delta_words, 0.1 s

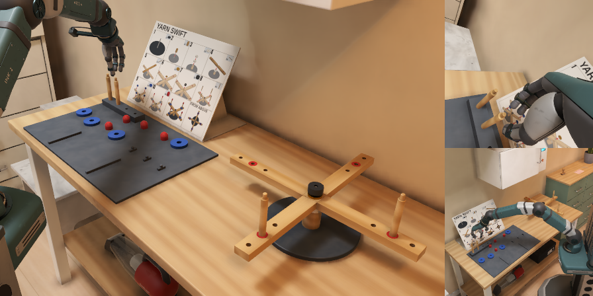R -341 498 1387, 0 100 0, 19 0 98, 27, tips 16 26 124, 24 67 125, 6 67 125. Base. Camera 655, 1 49 87, 100 -1 0

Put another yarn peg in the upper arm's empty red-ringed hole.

R left 5 down 8 away 10 tipaway 0 open 1t500500500i500501500m500501500
